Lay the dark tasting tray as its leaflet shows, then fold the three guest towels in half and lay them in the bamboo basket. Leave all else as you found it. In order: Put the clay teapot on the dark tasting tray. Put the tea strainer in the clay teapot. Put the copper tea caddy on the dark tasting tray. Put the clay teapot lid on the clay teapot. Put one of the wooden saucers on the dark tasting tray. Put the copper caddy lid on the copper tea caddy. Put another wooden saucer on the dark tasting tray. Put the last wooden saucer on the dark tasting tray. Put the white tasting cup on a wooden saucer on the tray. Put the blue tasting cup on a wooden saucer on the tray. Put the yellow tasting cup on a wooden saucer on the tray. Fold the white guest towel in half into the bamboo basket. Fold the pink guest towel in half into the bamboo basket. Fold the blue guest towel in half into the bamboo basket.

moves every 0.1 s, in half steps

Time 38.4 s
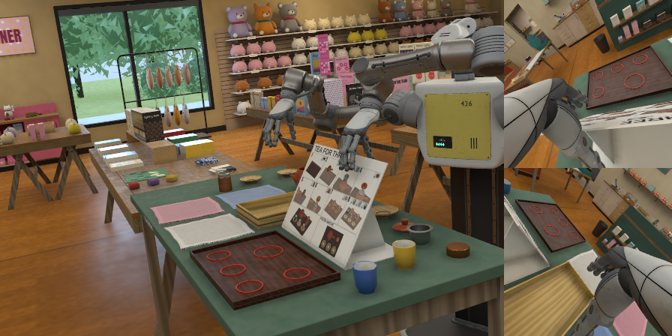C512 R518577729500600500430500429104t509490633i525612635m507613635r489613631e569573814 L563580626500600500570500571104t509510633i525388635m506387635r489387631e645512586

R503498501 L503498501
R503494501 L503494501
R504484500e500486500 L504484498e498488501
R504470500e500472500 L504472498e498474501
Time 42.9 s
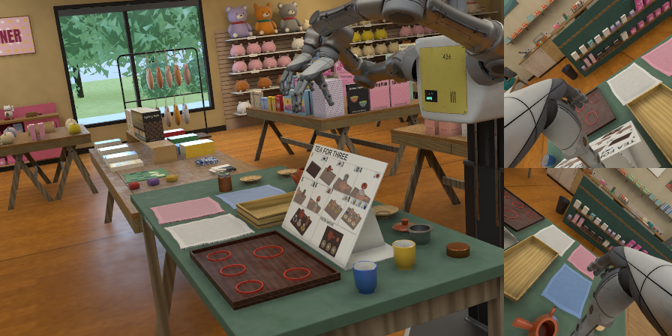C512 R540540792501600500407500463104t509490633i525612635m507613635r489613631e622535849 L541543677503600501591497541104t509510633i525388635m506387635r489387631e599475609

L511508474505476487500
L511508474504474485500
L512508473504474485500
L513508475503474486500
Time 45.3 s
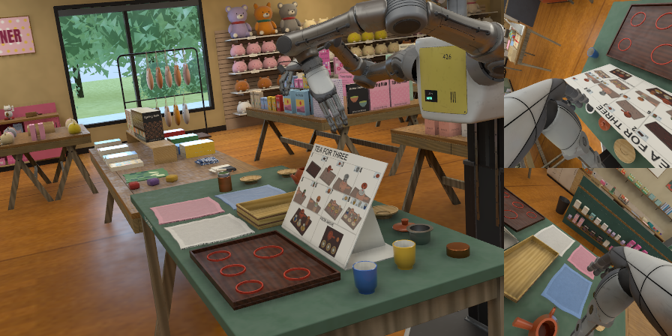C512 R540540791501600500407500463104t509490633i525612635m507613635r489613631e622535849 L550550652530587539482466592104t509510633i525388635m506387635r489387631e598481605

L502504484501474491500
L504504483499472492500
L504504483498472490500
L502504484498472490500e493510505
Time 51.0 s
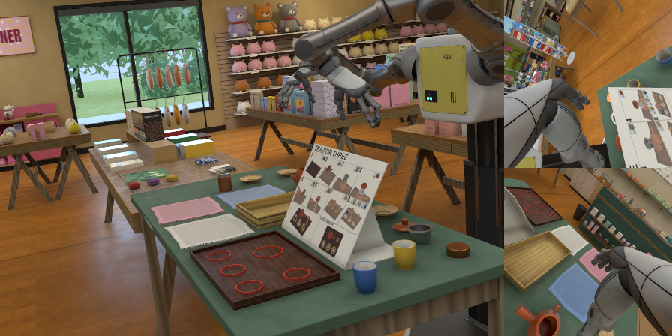C512 R540555795501600500416501445104t507475627i525627625m507629624r489630620e628546848 L566549619519594530432490573092t510502634i525392636m506395635r489457571e613475588

R503532507501486502500t500496498i500502500m500500501 L554482457485528504500t500502500
R503534507500486500500t499495497m500501500 L554484457485526506500i501497498
R503534507500488500500 L553490462485526506500i501496498e543466484
R503534507500488500500i500502499 L553496466487528506500t500498501i501493498m500501500
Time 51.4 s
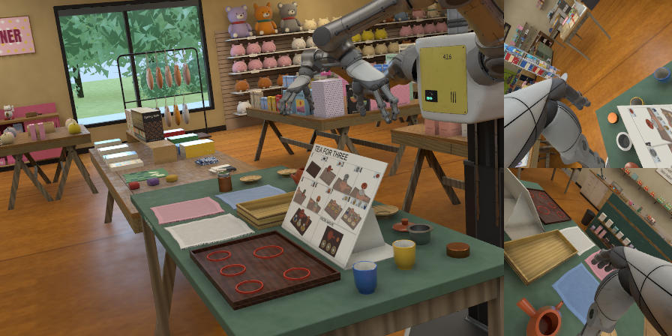C512 R540563797500600500422500437104t507474626i525628625m507629625r489630621e630550847 L577546610518597516448496586093t510504634i525397637m506394635r489457571e623467583

R503534507500486500500 L553506475490530507500t500487501i500497499m500506500r500500498
R503534507500486500500 L549514483492530508500t500501500i500493498m501500500r500499500
R502534506501486502500 L547522488495528509500t500503499i500497498m500498500r500500501
R502532506501486502500 L546526496498528510500t499507499i500496498r500500501
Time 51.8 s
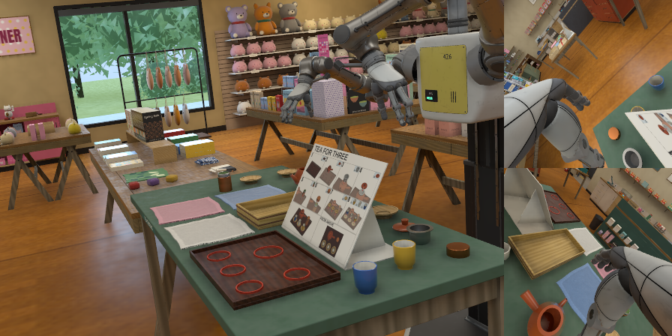C512 R540571799500600500429500429104t507474626i525629624m507629624r489630621e632553846 L587550606515599507469498595091t510502634i525394637m507395635r489456571e632464578

R504534505500488500500 L547530497498528510500i500498499
R505534507500488500500 L547532497498528510500
R504534505500486500500 L547532497498528510500i501496498
R504534505500486500500 L545532498498530510500t500498500i501493498m500501500e526502485
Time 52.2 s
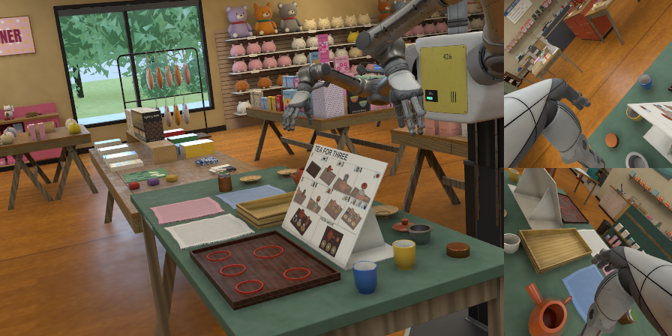C512 R541579800500600500437500422104t507474626i525629624m507629624r489630621e633556845 L596557605508600502490499599093t510504634i525397637m506394635r489457571e638465574

R503536503501488502500 L543534499499530509500t500489501i500496499m500505500r500500498e521504489
R503536503501488502500 L540540502499530509500t500481501i500501500m500510500r500500497
R505534502500486500500 L533552510499528507500t500503500i500499499m500499500r500500501
R504534500500486500500 L525564518501528506500i501495498r500500502
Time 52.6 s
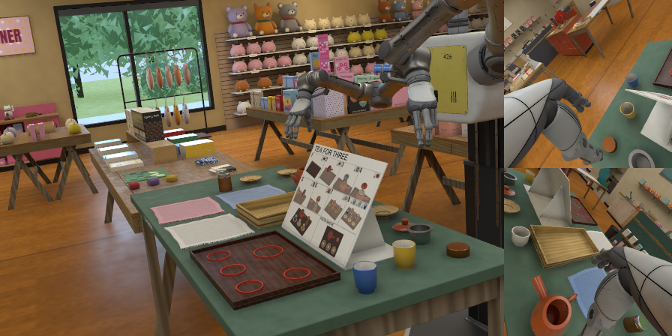C512 R541587801500600500445500416104t507474626i525629624m507629624r489630621e634559844 L603566606502600500513500599076t512492635i525399638m506400635r489457570e640467571

R503536501500486500500 L511576526500528504500i501492497r500500502
R504536500500486500500 L502582530501526502500
R507538501500488500500 L498584531500522500500e414554528
R507536501500488500500 L497584529500518500500
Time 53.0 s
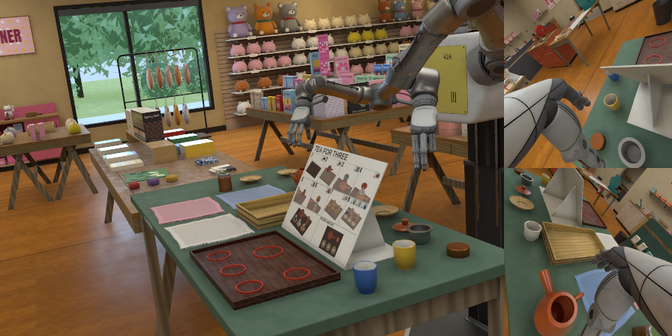C512 R541596801500600500454500411104t507474626i525629624m507629624r489630621e633562843 L604584612500600500532500595092t510504634i525396637m506394635r489457571e625478575

R506536499501486502500 L499584522500514500500
R506534499501486502500 L498586516501510502500
R506536499500486500500 L498588510501506502500
R506534499500488500500 L498586505
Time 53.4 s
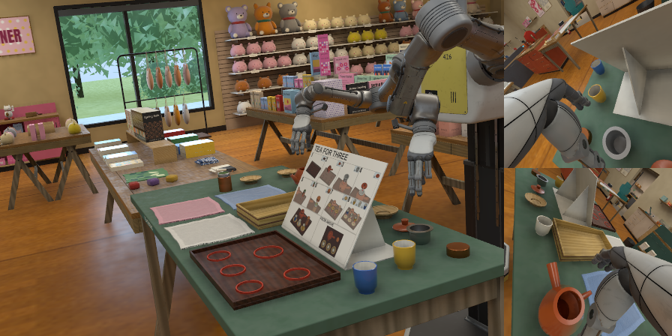C512 R542604801500600500463500407104t507474626i525629624m507629624r489630621e633565842 L603603616500600500539500592093t510504634i525396637m506394635r489457571e611495579

R504526500500490500500 L499568503
R504516500500494500500 L501544502
L502518499
R504500498 L504504498
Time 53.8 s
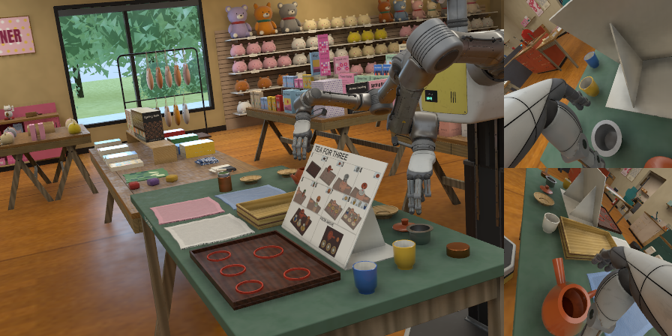C512 R543609802500600499468500405104t507474626i525629624m507629624r489630621e633566841 L602614617500600500539500592093t510504634i525396637m506394635r489457571e607505580

hold
hold
hold
hold
R504496500 L502498499e496494506
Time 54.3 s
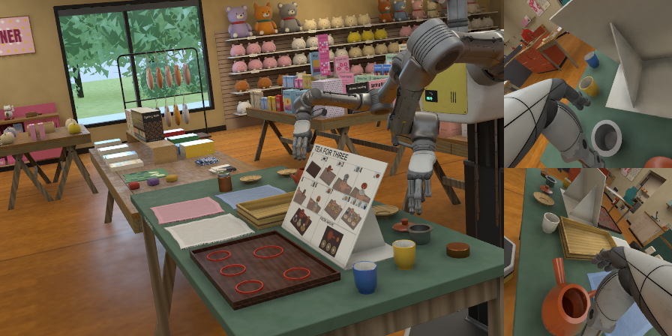C512 R543609802500600500468500405104t507474626i525629624m507629624r489630621e633566841 L602614617500600500539500592093t510504634i525396637m506394635r489457571e607505580

R506494499 L499498498
hold
hold
hold
R501512497 L504508498
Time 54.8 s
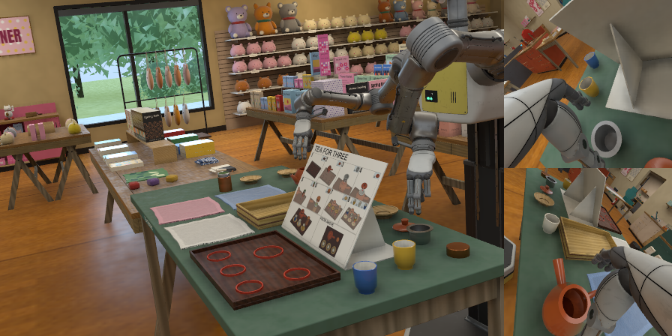C512 R543608802500600500468500405104t507474626i525629624m507629624r489630621e633566841 L602613617500600500539500592093t510504634i525396637m506394635r489457571e607504581

R500528496 L504518500
R501542493 L504528500500502500500
R501552493501498502500 L504534500
R502556495 L502538499
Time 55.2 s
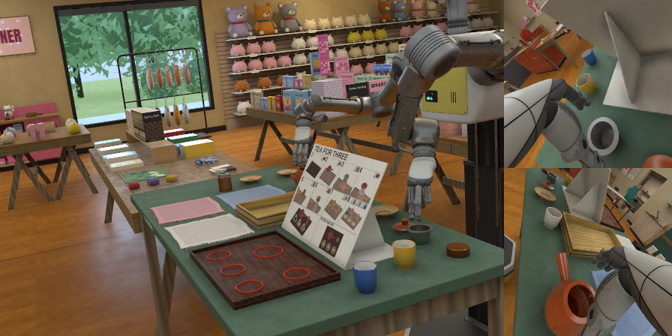C512 R543617801500600500468500405104t507474626i525629624m507629624r489630621e633570839 L602619617500600500540500592093t510504634i525396637m506394635r489457571e606510582

R501554497 L504538498
R501554497 L504536498
R503554497 L504534498
R504540498 L502526499
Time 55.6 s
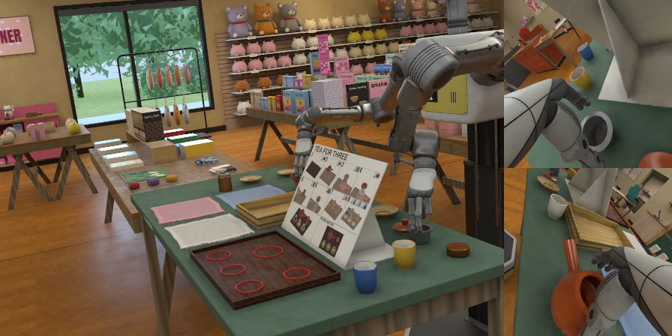C512 R542630800500600500469500405104t507474626i525629624m507629624r489630621e633575836 L602627617500600500540500592093t510504634i525396637m506394635r489457571e604517582

R502526499 L502518499
R502512499
L504502500
hold
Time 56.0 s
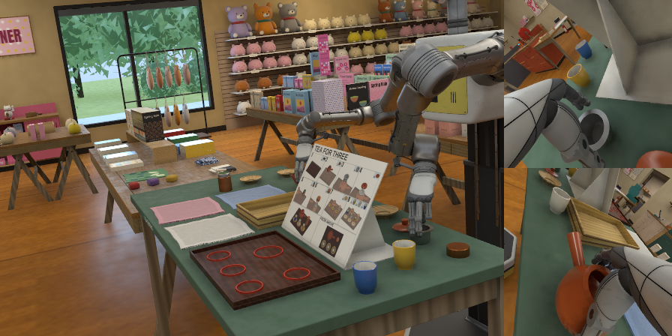C512 R542634800500600500469500405104t507474626i525629624m507629624r489630621e633577835 L602630617500600500540500592093t510504634i525396637m506394635r489457571e604519583

hold
Rt500501500i500497502m500499501r500498501 Lt500499500i500493498m500502500
Rt501505501i500494504m500495504r500495504 Lt501496500i500497498m500505500
Ri500494504
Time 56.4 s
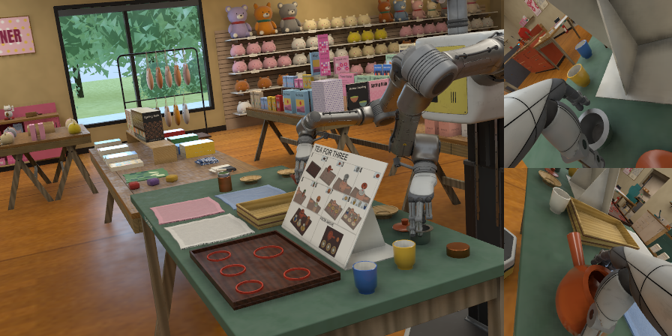C512 R542634800500600500469500405104t507476626i525626626m507628626r489628622e633577835 L602630617500600500540500592091t510502634i525394637m506396635r489457571e604520583

Rt501505502i500494504m500495504r500496503 Lt501497500i500499499m500505500
Rt501504502i500495503m500495503r500495503 Lt501497500m500505500
Rt500504502i500495503m500495503r500495503 Lt501496500i501495498m500505500
Rt500502501i500495503m500495503r500495503 Li501491498m500505500
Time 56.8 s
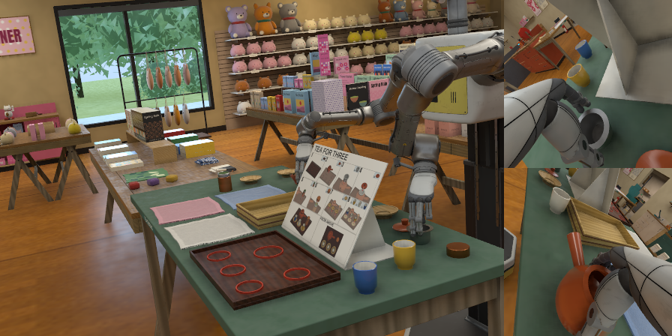C512 R542633800500600500469500405104t508482629i525619631m507620631r489621627e633577835 L602630617500600500540500592080t511497634i525397637m506403635r489457571e604519583

Ri500495503m500495503r500496503 Lt501497500m500505500
Ri500495503m500495503r500496503 Lt501496500i500492498m500505500
Rt500504503i500495503m500495503r500495503 Lm500505500
Ri500499501m500495502r500494502 Lt501496500m500505500
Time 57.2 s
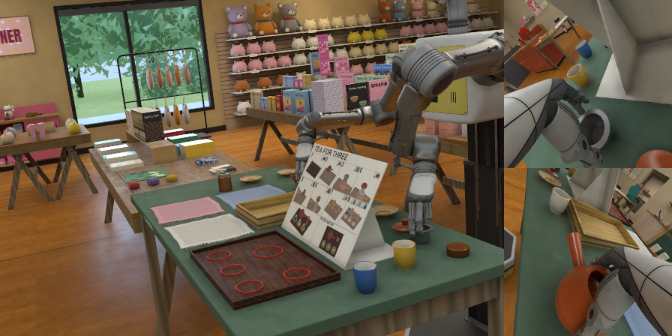C512 R542633800500600500469500405104t508483629i525616634m506615634r489616630e633576835 L602630617500600500540500592079t511494634i526389635m506408635r489457571e604519583

Rt500502500m500495501r500494501 Lt500497500i500501500m500502500
Rt500502499m500495500r500495500 Lt500487500i500507502m500506499r500500498
Rt500502500m500495500r500495500 Lt501477498i500511503m500511498r500500497
Rt500514505i500491503m500498501 Lt501474498i499512503m500513498r500500497
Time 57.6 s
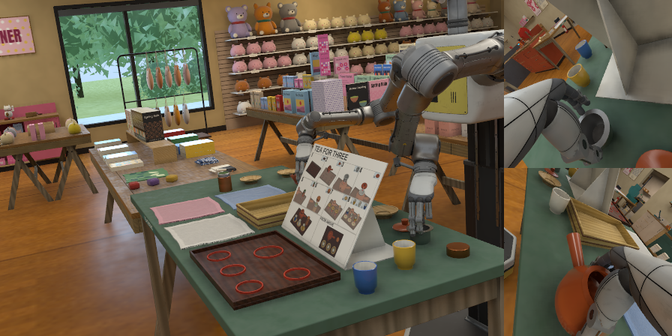C512 R542633800500600500469500405104t508482629i525616634m506610635r489608631e633576835 L602629617500600500540500592070t512489634i525396637m506409635r489456569e604519583

Rt500525507i499486504m500496501 Lt501477498m500514498r500500497
R503498501502500499500t501534506i499482505m500493501 L501504497t500485499i500503500m500510499r500500497
Rt501533506 Lt500488498i500502499m500510499r500500497
Rt500532506i499481505m500492501 Lt500486498r500500497
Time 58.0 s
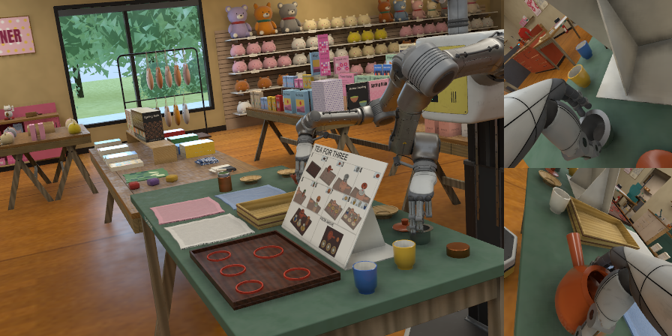C512 R542633800500600501469501405104t508485631i526615634m506611636r489608631e633576835 L602629617500600500540500592058t513482634i525403638m506413635r489456566e604519583

Rt500531505m500491501r500499500 Lt500485497i500501499m500511498r500499497
Rt500532505 Lt500484497i500501500
Rt500532505i498483504 L502500499t500483497i500502500m500512498r500499498
Rt500531505r500496501 Lt501481497i500502500r500499498
Rt500530505r500495501 Lt501481496i500502500m500513497
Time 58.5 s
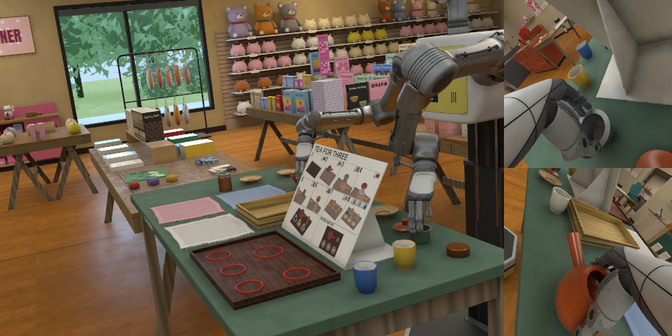C512 R542633801500600501469501405104t508485631i525614634m506612636r489608631e633576836 L602629617500600500540500592057t513482634i525406637m506412635r489455562e604519583

R503502497t500530504 Lt501480496i500502500m500514497r500499498
Rt500530504r500495501 L502500499t501481496r500499499
Rt500530504 Lt501481496
Rt499530504m500489500 Lt500481497
Rt499529504 Lt500481497
Rt499529505 Lt500481497
Rt499529505 Lt500486498i500499500m500511498r500500501
Rt499529504m500489501 Lt498501501i500495500m501500500r500502505
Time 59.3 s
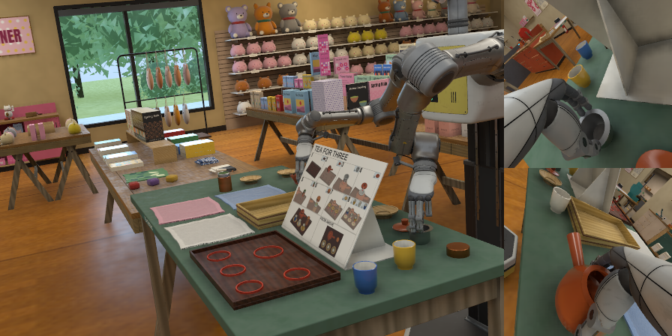C512 R542633800500600501469501405104t508484631i525614634m506611635r489607631e633576836 L602629617500600500540500592056t513481634i525406637m506411635r489454561e604519583

Rt499531505 Lt497517500i501490498m501488500r500502508
Rt499530505 Lt497521500i501490498m501484500r500500507
Rt499530505 Lt496524498m500482499r500501506
Rt499530505 Lt498510499m500493500
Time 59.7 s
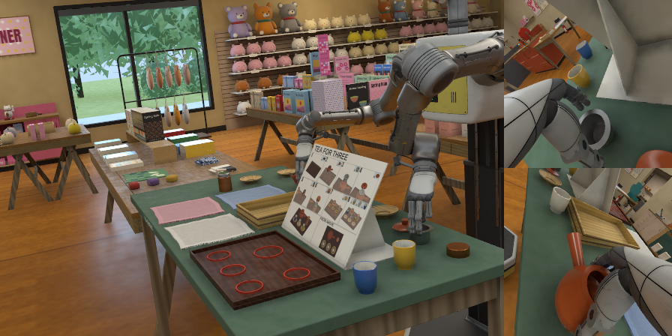C512 R542633800500600501469501405104t508485631i525614634m506611635r489607631e633576836 L602629617500600500540500592092t510503634i526396636m507395635r489456570e604519583

Rt499530505
Rt499530505 Lt500498500m500502500
Rt498530505i498484504
Rt498530505
Rt498530505
Rt498530505
Rt498530505
Rt498530505 L501504497
Rt498530505i499484504 L501512497
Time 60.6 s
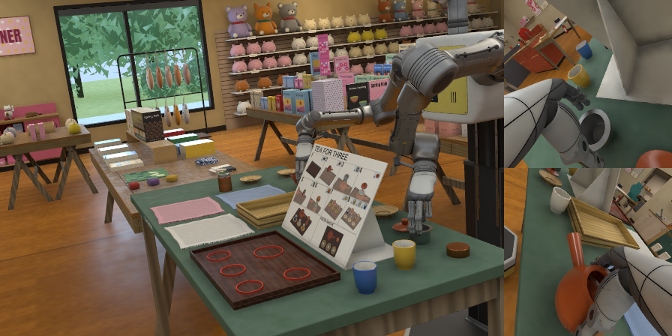C512 R542633800500600501469501405104t508485631i525614634m506611635r489607631e633576836 L602629617500600500540500592090t510502634i526395635m507396635r489457571e604519583

Rt498530505m501490501 L501516497
Rt498530504 L501514497
Rt498530504 L501508497
Rt497529504r501495501 L501504497501500502500
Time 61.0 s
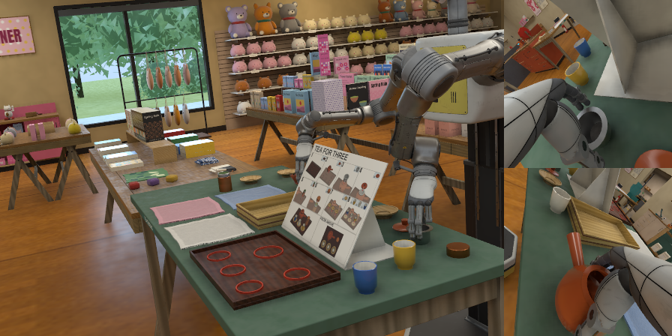C512 R542633801500600501469501405104t508485631i526614634m507612635r489607631e633576836 L602632617500600500540500592090t510502634i526395635m507396635r489457571e604521583

Rt497529504i498484504m500489501
Rt497528504
Rt497528504r500495501 L502498499t500499500m500501500
Rt497528504 L502496499t501495500i500504500m500504500
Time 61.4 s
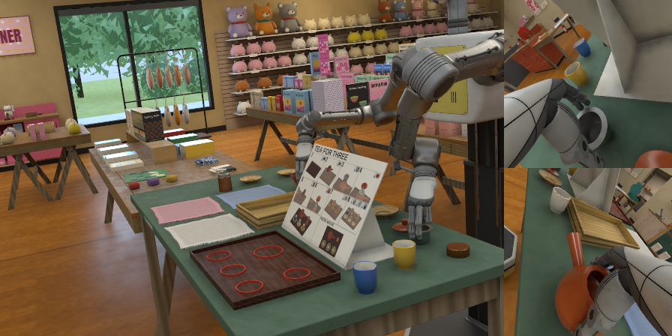C512 R542633801500600501469501405104t508485631i525614634m507612635r489608631e633576836 L602632617500600500540500592090t510502634i526395635m507396635r489457571e604522583

Rt497528504 L501492502t501494500i500505500m500505500
Rt497528504 L501492502497498499500t501494500i500505500m500505500
Rt497528504 L502496499t501494500i500505500m500505500
Rt497528504 L502498499500500500500t501494500i500505500m500505500
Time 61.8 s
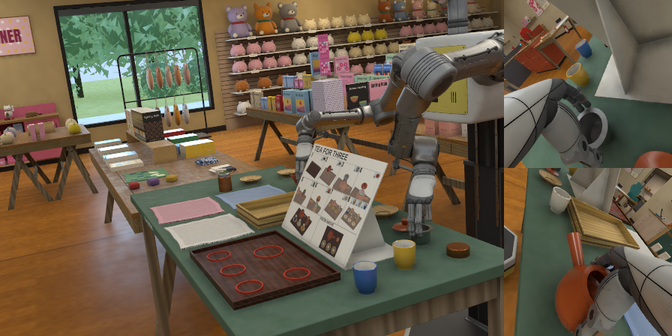C512 R542633801500600501469501405104t508485631i525614634m507612635r489608631e633576836 L602631617500600499539501592075t511494634i526402635m507403635r489457571e604521583

Rt497528504 Lt501494500i500505500m500505500
Rt497528504 Lt501495500i500505500m500505500
Rt497528504 Lt500499500i500505500m500501500
Rt496528504r501495501 Li500505500
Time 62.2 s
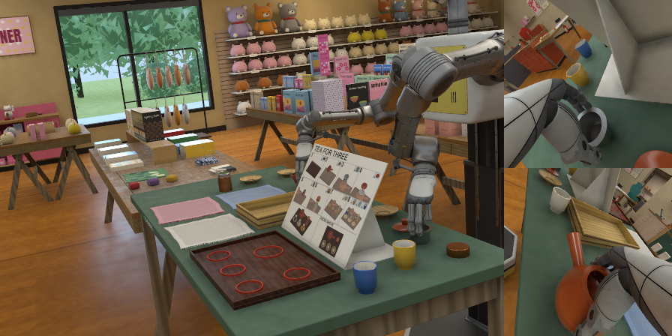C512 R542633801500600501469501405104t508485631i525614634m507612635r489608631e633576836 L602631617500600500540500592069t512491634i526408635m507406635r489457571e604521583

R503490497t496528504 L501490497t500497500i500501500m500501500
R503472497t496528504 L502476499t501491500i500501500m500503500r500500499
R502450499t496527504 L502460499t501486500i499503500m500506500r500500497
R504432498t496527504m500488501 L504446498t501488500i499505500
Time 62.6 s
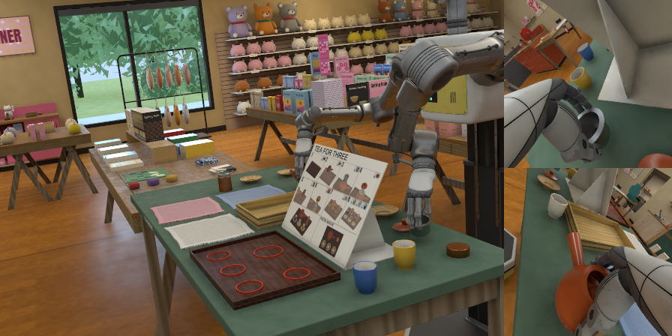C512 R542626800500600501469501405104t508486631i525614634m507612636r489608632e633574837 L602625617500600500540500592061t513485634i525409635m507407635r489457569e604517582

R501424491t496527504r500495501 L504438498t500490500i499507500m500508499r500500497
R494424481498502501500t496527504 L504438498t500492500i500507500m500509499r500500497
R486436467t496527504 L503440497t500491499m500508499r500500497
R478452453500502500500t496527504 L503440497t500490499i500505500r500500497
